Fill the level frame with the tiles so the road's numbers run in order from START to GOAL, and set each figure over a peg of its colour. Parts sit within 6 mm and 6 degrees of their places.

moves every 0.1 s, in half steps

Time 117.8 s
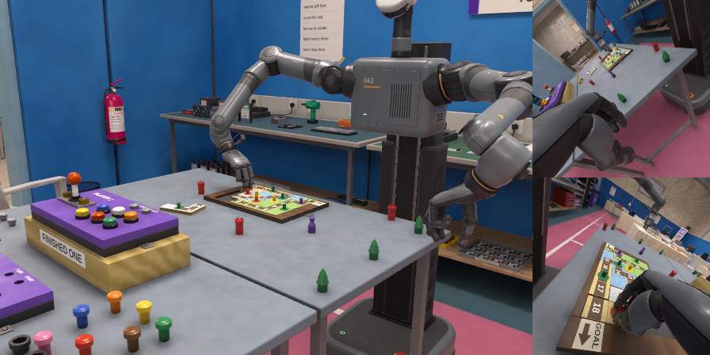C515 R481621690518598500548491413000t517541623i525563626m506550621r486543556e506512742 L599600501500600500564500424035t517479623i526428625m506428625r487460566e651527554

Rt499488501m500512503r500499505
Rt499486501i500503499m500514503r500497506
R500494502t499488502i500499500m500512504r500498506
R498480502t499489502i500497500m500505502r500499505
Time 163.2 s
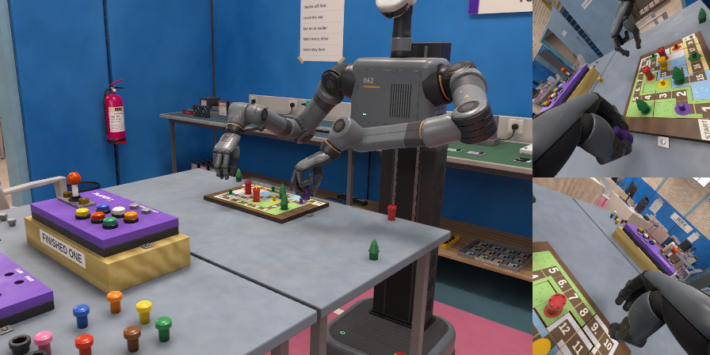C515 R466602654496600499454497411031t517523624i526571624m506571625r487540566e533579742 L531607617497600499600503491014t516469624i525437625m506439624r487459558e628546559

R421500423500522500500 L495504608500528500500r500499499
R421500421500522500500 L494510604500528500500
R421502419500522500500 L494516593500526500500e443510529
R423504421498522500500 L496522564502518500500
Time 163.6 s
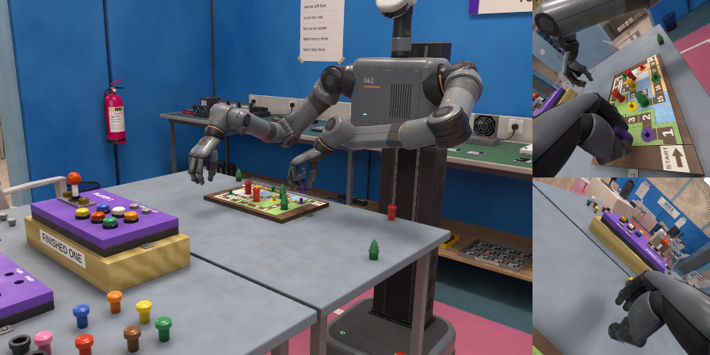C515 R448602637497600500439498420031t517523624i526571624m506571625r487540566e518579723 L530609639497600499595502470014t516469624i525437625m506439624r487458557e615549565

R423504421498522500500 L498524535502510500500t502489497i499507498r500499499
R425502418500522500500 L499514515
R425504418500522500500 Lt502488497
R425512418498522500500 L502500500m500505499
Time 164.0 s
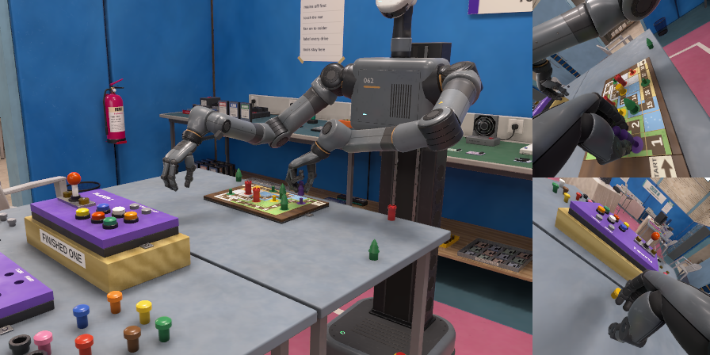C515 R430602620498600500427499432031t517523624i526571624m506571625r487540566e508575701 L529612644498600500594502466014t516469624i525437625m506439624r486457556e612551567

R425520420498522500500 Lm500505498
R433538429500518500500 Li499508497
R445552438500516500500
R467552462 Lt502487496
